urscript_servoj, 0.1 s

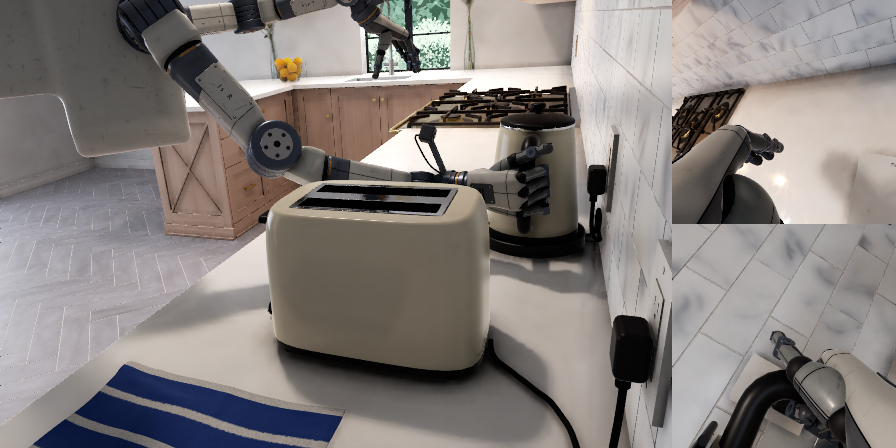R joints 28 23 -8 42 85 46 41, 588 -496 160, 96 -23 17, -24 -97 -1, 0, tips 65 95 79, 22 35 66, 5 37 56, -12 37 58, -29 49 70. L joints 93 20 -83 62 -118 69 -134, 636 88 279, 3 -1 -100, -100 -1 -3, 96, tips 15 12 123, 21 -106 124, 4 -106 125, -13 -107 122, -28 -104 102. Torso joints 737. Camera -27 -1101 383, 34 87 -34, 92 -39 -8
servoj([0.4922, 0.4056, -0.1396, 0.7410, 1.4790, 0.8053, 0.7137]) # right
rq_move(255) # right
set_thumb([0.065, 0.095, 0.079]) # right
set_index([0.022, 0.035, 0.066]) # right
set_middle([0.005, 0.037, 0.056]) # right
set_ring([-0.012, 0.037, 0.058]) # right
set_little([-0.029, 0.049, 0.070]) # right
servoj([1.6145, 0.3548, -1.4548, 1.0833, -2.0604, 1.2059, -2.3414]) # left
rq_move(0) # left
set_thumb([0.015, 0.012, 0.123]) # left
set_index([0.021, -0.106, 0.124]) # left
set_middle([0.004, -0.106, 0.125]) # left
set_ring([-0.013, -0.107, 0.122]) # left
set_little([-0.028, -0.104, 0.102]) # left
set_torso([0.737])

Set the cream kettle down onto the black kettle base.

servoj([0.4959, 0.4042, -0.1473, 0.7235, 1.4705, 0.8112, 0.7319]) # right
set_thumb([0.064, 0.096, 0.080]) # right
set_index([0.022, 0.036, 0.064]) # right
set_middle([0.005, 0.038, 0.055]) # right
set_ring([-0.012, 0.038, 0.058]) # right
set_little([-0.029, 0.050, 0.070]) # right
servoj([1.6145, 0.3535, -1.4547, 1.0812, -2.0602, 1.2058, -2.3423]) # left
